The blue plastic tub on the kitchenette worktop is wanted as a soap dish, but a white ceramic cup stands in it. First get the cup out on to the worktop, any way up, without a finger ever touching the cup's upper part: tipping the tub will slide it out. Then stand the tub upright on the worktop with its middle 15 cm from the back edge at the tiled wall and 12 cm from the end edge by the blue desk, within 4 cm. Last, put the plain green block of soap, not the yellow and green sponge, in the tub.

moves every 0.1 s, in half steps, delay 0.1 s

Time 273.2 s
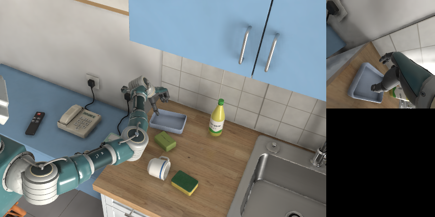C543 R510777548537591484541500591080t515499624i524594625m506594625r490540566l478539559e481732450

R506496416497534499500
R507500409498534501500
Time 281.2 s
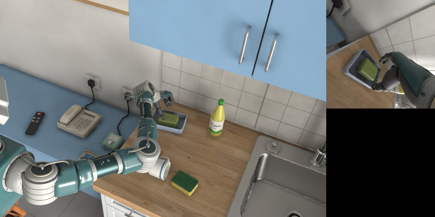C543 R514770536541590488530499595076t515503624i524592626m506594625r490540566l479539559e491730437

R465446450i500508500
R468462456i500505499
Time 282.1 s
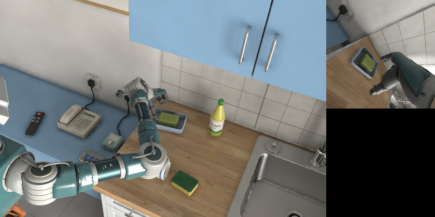C543 R507760526541590487530500595096t515490623i524603625m506604625r490540566l479539560e496726429

hold
hold
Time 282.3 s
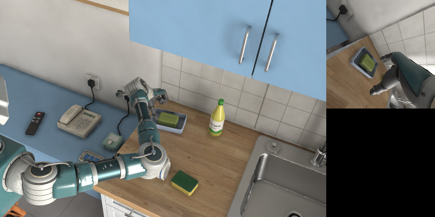C543 R507759526541590487530500595096t515490623i524603625m506604625r490540566l479539560e496726428

hold
hold
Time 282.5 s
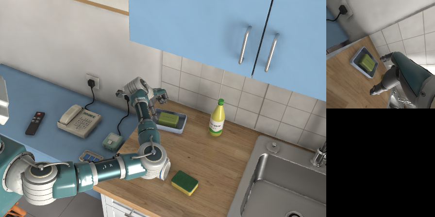C543 R507759526541590487530500595096t515490623i524603625m506604625r490540566l479539560e496726428

hold
hold
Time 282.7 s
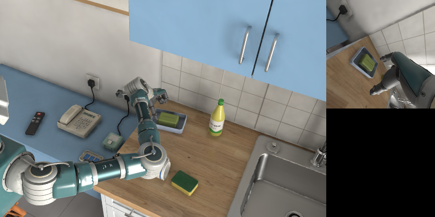C543 R507759526541590487530500595096t515490623i524603625m506604625r490540566l479539560e496726428

hold
hold
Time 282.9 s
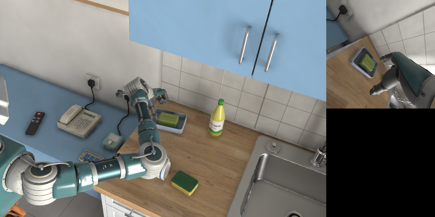C543 R507759526541590487530500595096t515490623i524603625m506604625r490540566l479539560e496726428

hold
hold
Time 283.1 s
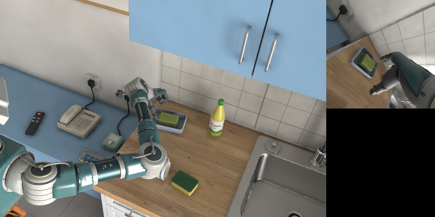C543 R507759526541590487530500595096t515490623i524603625m506604625r490540566l479539560e496726428

done
